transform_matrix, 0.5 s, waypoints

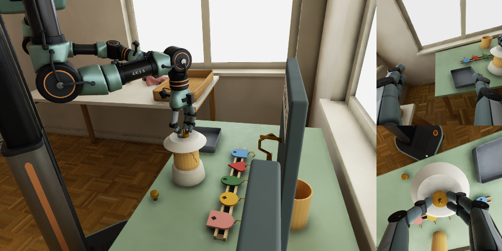R 359 -230 196, 0 0 -100, 88 48 0, 26, tips 0 -22 146, 12 21 147, -12 22 147. L 461 202 324, 69 -65 -32, -73 -62 -29, 126, tips 0 75 145, 12 -74 147, -12 -74 147. Base. Camera 56 -900 578, 39 81 -45, 88 -47 -8
right matrix: -0.482 0.876 -0.004 0.359 0.876 0.482 0.000 -0.230 0.002 -0.004 -1.000 0.196; gripper: 0.026; thumb: 0.000 -0.022 0.146; index: 0.012 0.021 0.147; middle: -0.012 0.022 0.147
left matrix: 0.013 -0.727 0.687 0.461 -0.434 -0.623 -0.651 0.202 0.901 -0.289 -0.324 0.324; gripper: 0.126; thumb: 0.000 0.075 0.145; index: 0.012 -0.074 0.147; middle: -0.012 -0.074 0.147
base: 0.000 0.000 0.000

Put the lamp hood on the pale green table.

right matrix: -0.482 0.876 -0.003 0.359 0.876 0.482 0.000 -0.230 0.001 -0.002 -1.000 0.193; gripper: 0.009; thumb: 0.000 -0.010 0.142; index: 0.012 0.011 0.144; middle: -0.012 0.012 0.145
left matrix: 0.012 -0.727 0.687 0.460 -0.434 -0.623 -0.651 0.201 0.901 -0.290 -0.322 0.324
